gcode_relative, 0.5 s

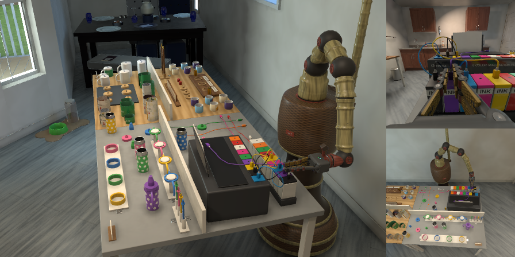R 630 319 152, 90 -43 -1, -43 -90 2, 11. Base. Camera 1839 1162 1102, -55 -69 -47, -78 63 -1

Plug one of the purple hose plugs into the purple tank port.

G91 G1 X-0.8 Y0.4 Z0.7 A0.1 B0.1 C-0.4 S23.6
